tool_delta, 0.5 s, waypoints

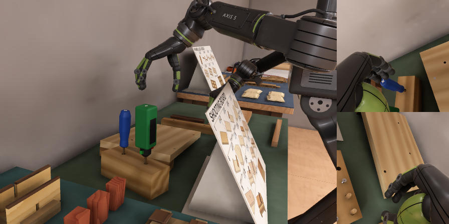R 221 316 1152, -8 100 -1, -90 -8 -43, 20, tips 15 29 125, 24 64 126, 6 64 125, -10 40 66, -21 39 59. L -16 147 813, 0 100 1, 99 0 -15, 73, tips 15 -3 124, 21 -91 126, 4 -91 125, -12 -91 122, -28 -93 108. Base. Camera 408, 2 26 97, 100 -7 0

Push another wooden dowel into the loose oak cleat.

R540481510497499529494t500503499i500496499m500497499r500500498l500500499 L500500500500500500501i500500500m500500500r500500500l500500500
